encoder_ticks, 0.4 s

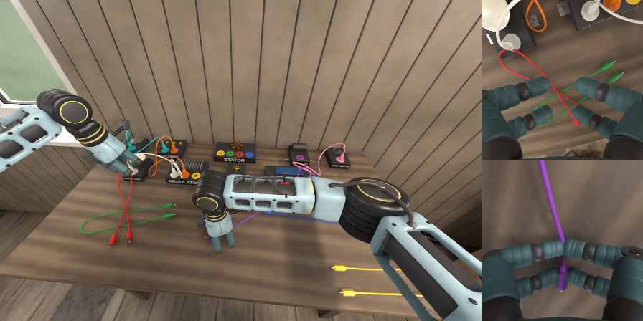R joints 76 1 -92 89 75 -89 -116, 376 87 -3, 2 -3 -100, -91 -41 0, 0, tips 19 -4 106, 19 6 106, -19 11 106, -19 -11 106. L joints 80 76 -70 102 89 -90 95, 487 379 138, 17 -7 -98, -34 -94 0, 22, tips 19 19 109, 19 -19 109, -19 -19 109, -19 19 109. Torso joints 641. Base. Camera 137 9 527, 73 6 -68, 8 -100 0
2909,2056,996,3058,2897,1040,733,0,19,-4,106,19,6,106,-19,11,106,-19,-11,106,2958,2908,1249,3205,3057,1026,3133,22,19,19,109,19,-19,109,-19,-19,109,-19,19,109,641,0,0,2048

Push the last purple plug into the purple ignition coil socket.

2957,2112,1083,3169,2904,982,996,0,19,9,93,19,-13,86,-19,-9,87,-19,9,87,2958,2908,1249,3206,3057,1026,3134,22,19,18,109,19,-20,109,-19,-19,109,-19,20,109,641,0,0,2048
